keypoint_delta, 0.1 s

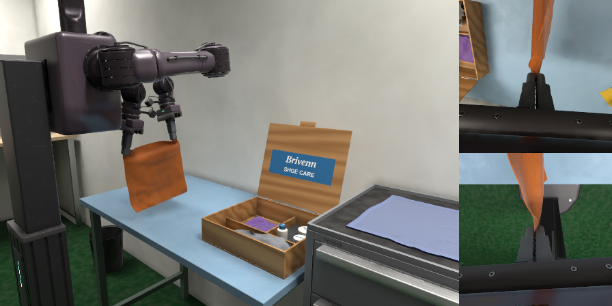R -371 236 1135, -19 98 -5, 76 12 -64, 2. L -230 214 1312, 18 97 -17, -69 25 68, 2. Base. Camera 523, 0 21 98, 100 0 0

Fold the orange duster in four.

R486497496505500494497498499 L497514491505498494499499500 B500500500
